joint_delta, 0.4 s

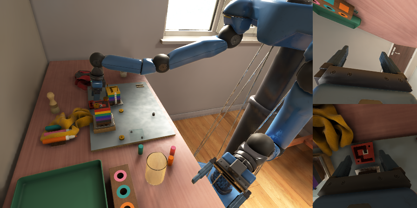R joints 12 59 39 3 -89 165, 748 -353 56, 16 1 -99, 5 -100 0, 82. L joints 17 -14 144 0 -57 8, 489 343 174, 91 28 -31, -33 93 -13, 94. Torso joints 710. Base. Camera 741 495 626, -32 -74 -59, -94 33 9

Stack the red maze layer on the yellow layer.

R496498460500541502500 B500500500
